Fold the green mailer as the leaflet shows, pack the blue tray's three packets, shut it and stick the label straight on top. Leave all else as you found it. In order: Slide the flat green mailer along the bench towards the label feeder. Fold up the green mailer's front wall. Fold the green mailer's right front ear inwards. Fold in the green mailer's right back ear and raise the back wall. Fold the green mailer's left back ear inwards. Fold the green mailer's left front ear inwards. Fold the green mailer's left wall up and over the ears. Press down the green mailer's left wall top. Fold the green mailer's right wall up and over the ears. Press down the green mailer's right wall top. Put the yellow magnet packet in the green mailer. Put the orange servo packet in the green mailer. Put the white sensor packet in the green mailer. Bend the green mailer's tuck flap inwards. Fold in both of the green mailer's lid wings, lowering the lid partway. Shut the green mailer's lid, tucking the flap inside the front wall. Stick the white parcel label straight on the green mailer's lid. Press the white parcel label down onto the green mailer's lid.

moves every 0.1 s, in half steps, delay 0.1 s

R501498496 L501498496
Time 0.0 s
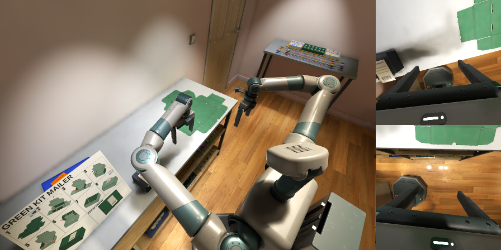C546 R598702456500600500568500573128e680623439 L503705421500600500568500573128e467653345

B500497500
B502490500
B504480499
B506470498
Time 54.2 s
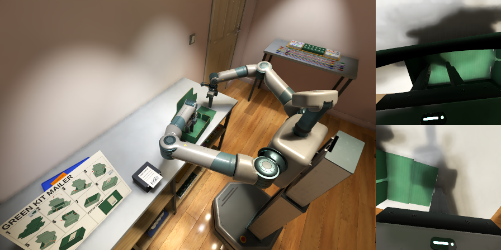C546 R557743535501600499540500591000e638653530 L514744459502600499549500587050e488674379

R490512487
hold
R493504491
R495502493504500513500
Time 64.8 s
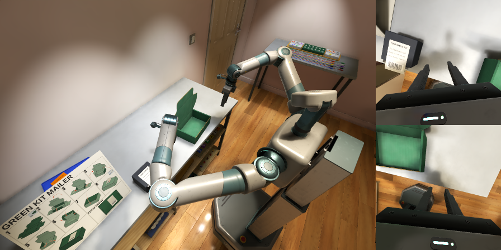C546 R575706501494600503550500587040e658626527 L478719401486599502516500599060e487663315

hold
R504498499
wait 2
R502496500 L502496500
R502488500e496490499 L502488500e499486504
R502476500e494478499 L502474500e499472504
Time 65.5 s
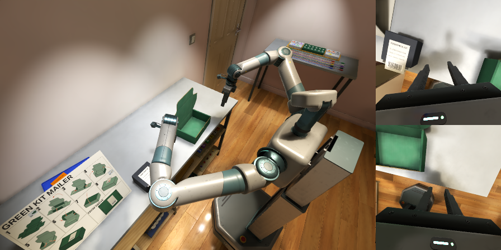C546 R575706501494600503550500587040e659625527 L478719401486599502516500599060e487663315

R502462498e494462499 L504460499e499458504
R504448499e496454501 L504446499e499452504
R504436499e496446499 L504436499e499444506
R504432501e498444500 L502430500e499442506
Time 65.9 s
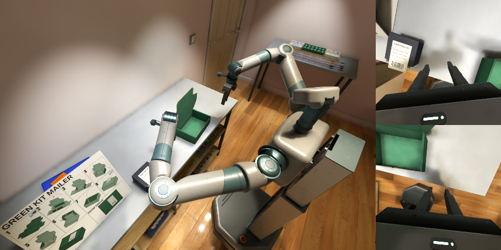C546 R575699501494600503550500587040e659618526 L478712401486599502516500599060e488655315

R502436500e496444499 L502434500e499442506
R502440500e496446499 L502440500e499444506
R502446498e494448501 L502446500e499446506
R502442498e496446499 L502442500e499444506
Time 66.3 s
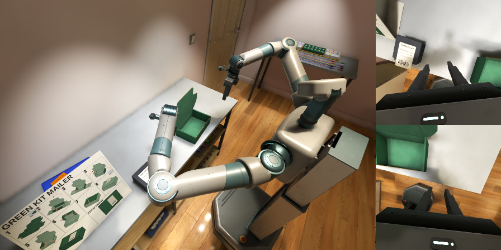C546 R575690501494600503550500587040e659610526 L478703401486599502516500599060e487648315

R502444498e496448501 L502444498e499446506
R504444501e496448501 L502442498e499446504
R504444501e496448501 L504442499e499446504
R504444501e496448501 L504442501e499444506
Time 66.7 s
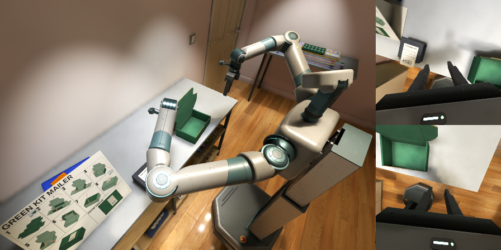C546 R575681501494600503550500587040e659601526 L478694401486599502516500599060e487638315

R502442498e496446499 L504440501e499444506
R502442498e496448499 L502442500e499446506
R502446498e496450499 L502446498e499448506
R504450501e496452501 L502450498e499452504
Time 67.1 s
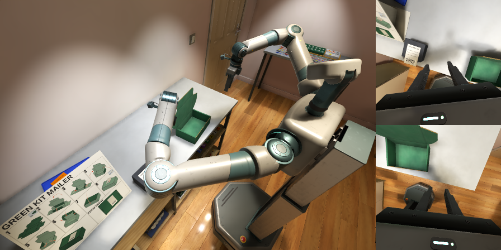C546 R575671501494600503550500587040e659592526 L478684401486599502516500599060e488629315

R504446501e496450501 L502446498e499448506
R504446501e496448501 L504444501e497446506
R502450498e494448501 L504448501e499446506
R502462498e492456503 L504460501e497454504
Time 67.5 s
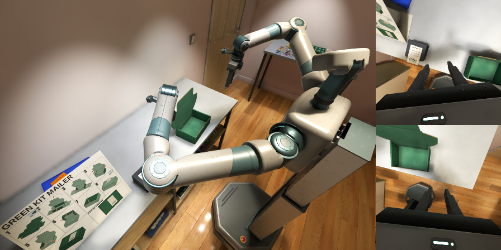C546 R575663501494600503550500587040e659583526 L478676401486599502516500599060e488621315

R502476498 L502476498
L502488498
hold
hold
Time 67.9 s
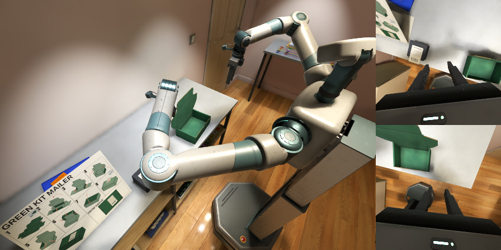C546 R575658501494600503550500587040e658578527 L478671401486599502516500599060e488615315

R504496501
B499505496
L504496501 B498514490
B497524482
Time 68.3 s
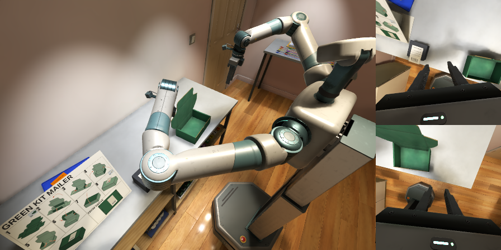C546 R575658501494600503550500587040e659578526 L478671401486599502516500599060e487615315

B497533476
B496541470
B495549465
B494555460
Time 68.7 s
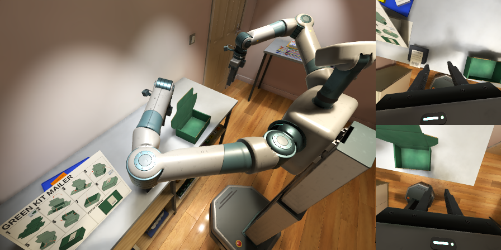C546 R576658495494600504556500583040e661578515 L472671403486599503523500597060e475615315

B494561455
B494565452
B494568450
B495569449
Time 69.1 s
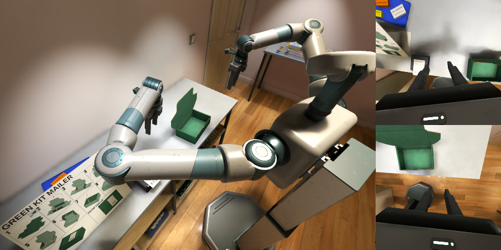C546 R575658484495600504566500575040e662578493 L460671405487599505535500594060e453615319

B495570448
B494569449
B494567451
B494563453
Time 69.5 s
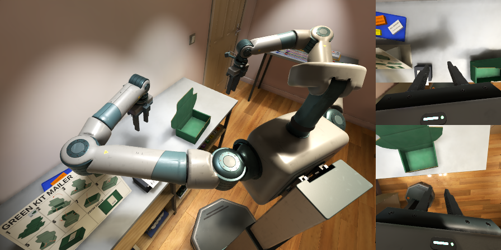C546 R572658471496600505576500565040e660578467 L447671411488599507549500587060e427615326

B495558457
B495552461
B495545467
B496537472
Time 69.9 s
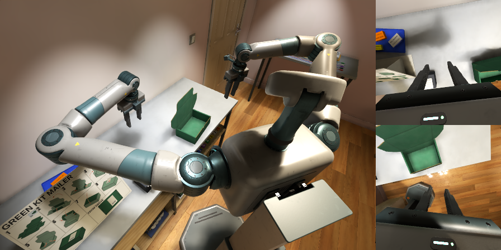C546 R569658460496600506584500554040e655578445 L436671416489599509560500580060e406615336

B497529479
B498520485
B498510492
hold
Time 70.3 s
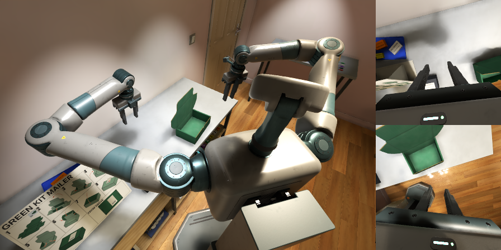C546 R566658455497600506587500549040e652578434 L431671420489599509565500576060e396615342

hold
hold
hold
hold
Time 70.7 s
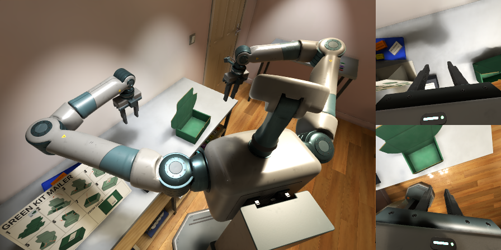C546 R567658455497600506588500548040e652578433 L432671421489599509565500576060e395615342

L465520487500478500500
L432540479500456502500
L405558471500438502500
L395562470501434504500
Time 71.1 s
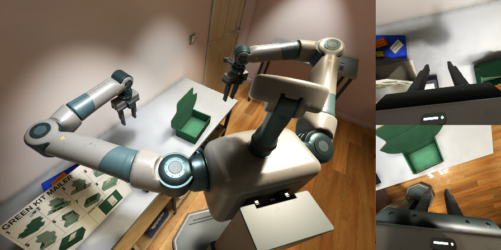C546 R567658455497600506588500548040e652577433 L428674419488599508558500582060e395616340

L393564468501432504500
L393564468501432504500
L393564468501432504500
R504500499 L393564470501432504500
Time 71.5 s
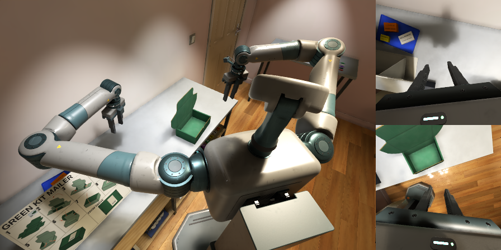C546 R567658455497600506588500548040e652577433 L410685414485599503523501597060e393620332

L393562470499432504500e496514481
L393562470499432504500e499512492
L396562466499432504500
L396562462501432504500
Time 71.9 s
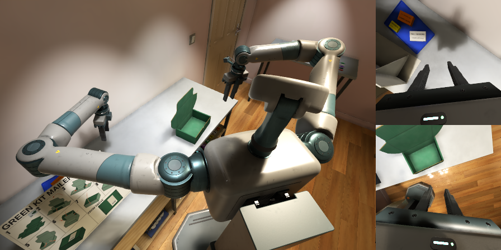C546 R567658455497600506588500548040e652578433 L390697409483599495479501598060e392624327

L401556453501436504500
L407550441501444504500
L415542422500458502500
L424534405498472500500
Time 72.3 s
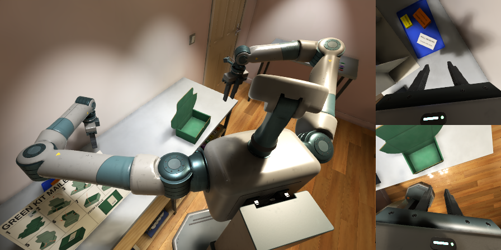C546 R567658455497600506588500548040e652578433 L375706403484598490449501586060e392626325

L427528392498480500500
L432524384498484500503
L433524380498484498500
L435522379496486497500
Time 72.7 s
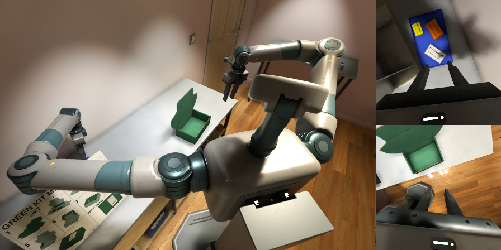C546 R567658455497600506588500548040e652578433 L362711386487598487437502578063e391627314

L435524381496484497500
L437526381496484497500
L441534383496484497500
L446544386496484497500
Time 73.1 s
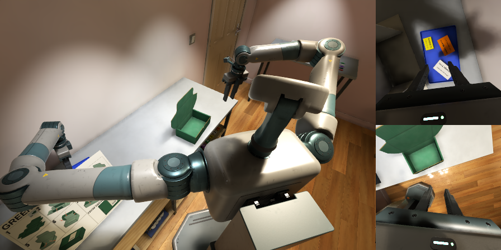C546 R567658455497600506588500548040e652578433 L351716367490598484430504572063e392626302

L457552400498486500500
L467556415498488500500
L481552441
L494544465
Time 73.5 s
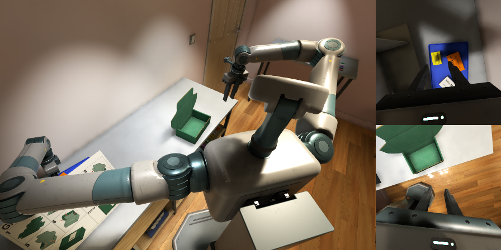C546 R567658455497600506588500548040e652578433 L343724350492598482425506565063e393626296

L502526486
hold
L502502498
L502498498
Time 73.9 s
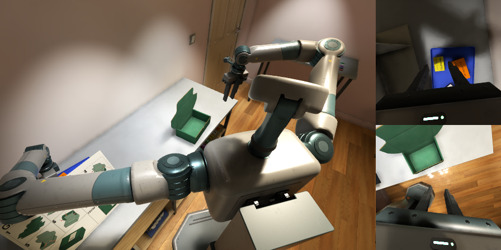C546 R567658455497600506588500548040e652578433 L342731346493598481424507564063e393626296

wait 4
L504494499
hold
hold
hold
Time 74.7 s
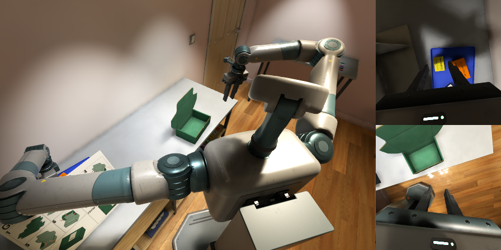C546 R567658455497600506588500548040e652578433 L343730346493598481424507564063e393626296

L502496498
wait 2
L502524500500500500497
L502550502500502500500
L502568502500502500497
L502562502500502500497
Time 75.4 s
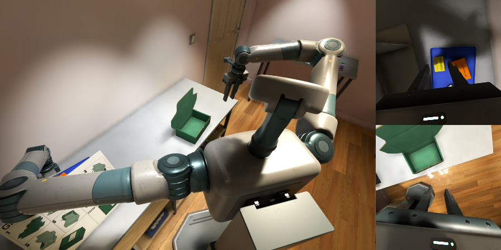C546 R567658455497600506588500548040e652578433 L343735346493598481424507565059e393628299

L502540500500502500497
L502520498500502500497
L502504498500500500497
L502498498500500502497
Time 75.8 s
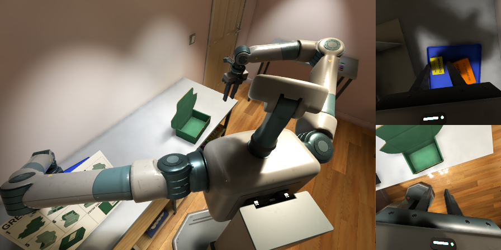C546 R567658455497600506588500548040e652578433 L342742346493598481425507565054e392630302

L502498498500500502497
L502498498502500500497
L502498498502500500497
R502498498 L502498500502500500497
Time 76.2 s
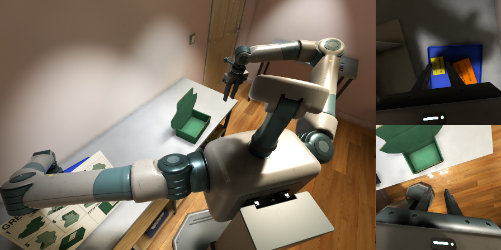C546 R567658455497600506588500548040e652578433 L342742346493598481424507565047e392630302

L502498500500500500497
L502498500500500500497
L502498500500500500497
L502498500500500502497
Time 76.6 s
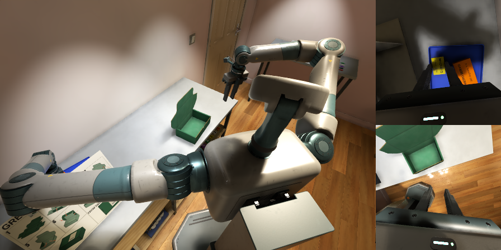C546 R567658455497600506588500548040e652578433 L342742346493598481424507565042e392630302

hold
L502498498500500500497
hold
L502496498502500500500
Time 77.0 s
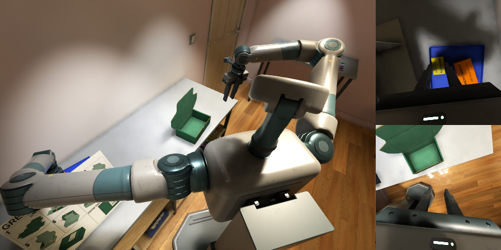C546 R567658455497600506588500548040e652578433 L342742346493598481425507565039e392630302

L502484498
L502466498
L502434498
L502414498
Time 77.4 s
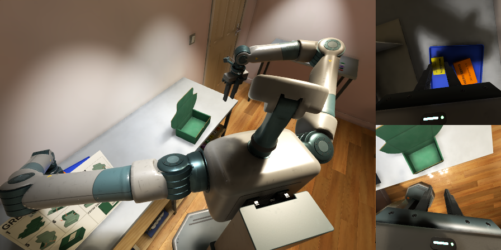C546 R567658455497600506588500548040e652578433 L342740346493598481425507565039e392629301

L502428498
L502456498
hold
hold
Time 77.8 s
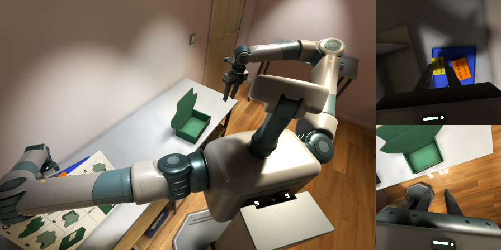C546 R567658455497600506588500548040e652578433 L343729346493598482425506565039e393626296

hold
hold
L522470529500504502500
L541446560502508502500
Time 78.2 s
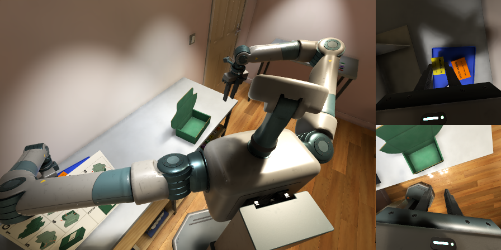C546 R567658455497600506588500548040e652578433 L342729346493598482425507565039e393626296

L559436590502510502500
L565446603504512503500
L572466612502512502500e493506556
L573482618504512503500e491506569
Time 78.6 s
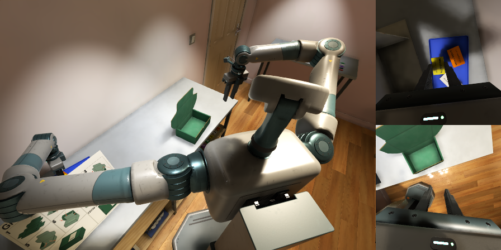C546 R567658455497600506588500548040e652578433 L350721358491598483428505569039e393626298

L577490623504512503500
L577492623504512503500
L581492624504512503500
L581494624504512503500
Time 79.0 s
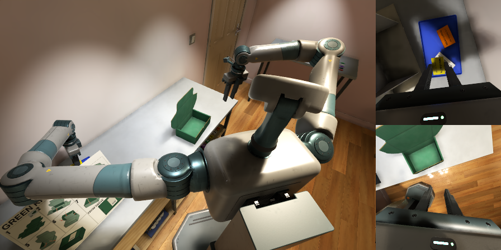C546 R567658455497600506588500548040e652578433 L361719378488598485433503574039e392627309

L583494618504514503500
L589496608504516503500
L603496592502520502500
L615496576502526500500e511506572
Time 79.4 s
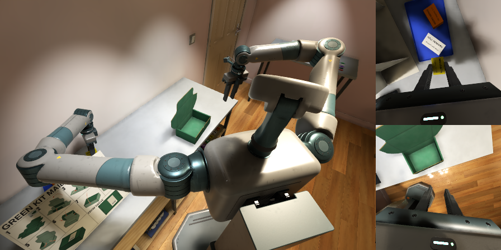C546 R567658455497600506588500548040e652578433 L374718398485598488438501579039e392629324

L627496561502532500500e512504566
L634496554502534500500e512502562
L639498550500536500500
L641496549500534500500
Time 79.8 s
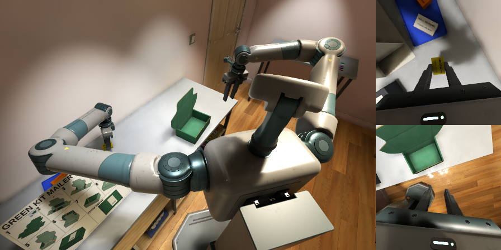C546 R567658455497600506588500548040e652577433 L394718410483598491452500588039e394630334

L641498549500536498500
L641498549500534498500
L641498545500534498500
L642496537500534500500e536508591
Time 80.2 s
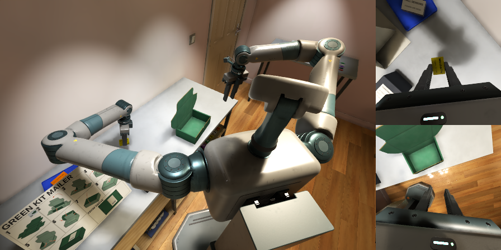C546 R567658455497600506588500548040e652578433 L416718419482598495471499596039e397631346

L646496527500534500500e537504588
L647496515500534500500
L648498507500534500500
L649498505500534498500
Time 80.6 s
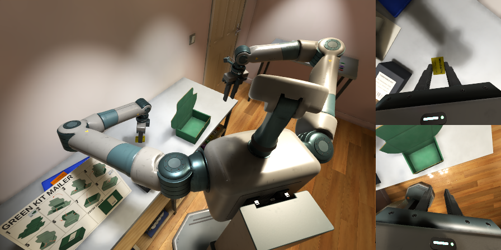C546 R567658455497600506588500548040e652578433 L443718425481598499492500600039e404633363

L649498503500534498500
L649498503500534498500
L649498501500534500500
L649498503500534500500e580512597
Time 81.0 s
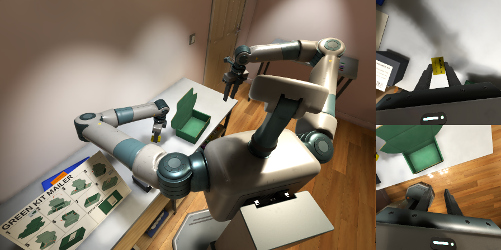C546 R567658455497600506588500548040e652578433 L464718426481598502509500600039e410635373

L645498505500532500500
L636498512500530500500
L621498528500526498500
L608498550500520498500
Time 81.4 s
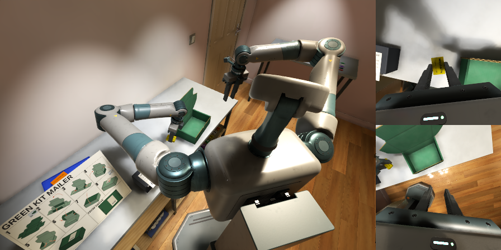C546 R567658455497600506588500548040e652577433 L487718427481598506528500596039e424637389

L599498575500516498500
L594498595500514500500
L593498609500514500500
L592498613502514500500
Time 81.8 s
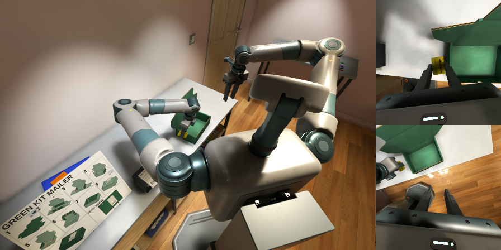C546 R567658455497600506588500548040e652577433 L506718440482598507538500592039e443638404

L592498613502514498500
L588498610502514498500
L578504597502514498500
L564514581502512500500
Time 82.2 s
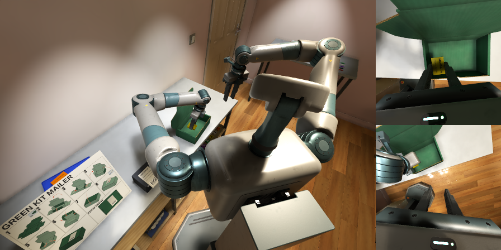C546 R567658455497600506588500548040e652577433 L520718457483598508545501589039e457638412

L545532558
L527554538
L512586520
L503608508
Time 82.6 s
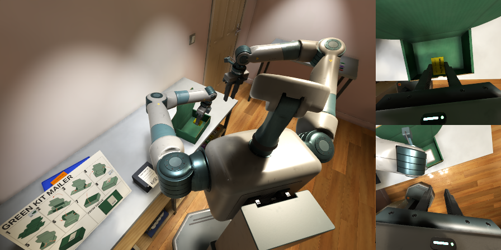C546 R567658455497600506588500548040e652577433 L529723468483598509549501587039e471641416

L500604500
L498580498
L498546498
L498520498502500498508
